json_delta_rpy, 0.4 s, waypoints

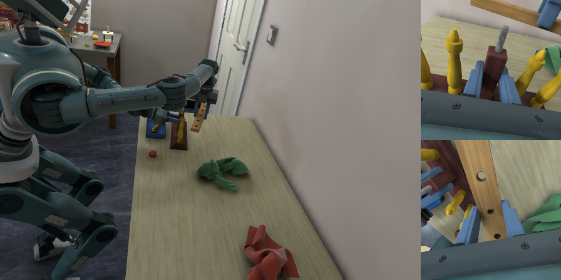R 587 -97 156, 0 0 -100, 78 -63 0, 33. L 549 -5 81, 89 -42 -19, -42 -91 0, 23. Base. Camera 31 -950 696, 50 67 -54, 85 -49 17

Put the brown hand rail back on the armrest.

{"right": {"position": {"x": -56.5, "y": 69.8, "z": 39.6}, "rotation": {"roll": 0.4, "pitch": 0.7, "yaw": 12.3}, "grip": 0.00}, "left": {"position": {"x": 0.0, "y": 0.2, "z": -1.0}, "rotation": {"roll": 0.0, "pitch": 0.1, "yaw": 0.1}, "grip": 0.00}, "base": {"forward": 0.0, "left": -0.1, "turn_left": 0.0}}
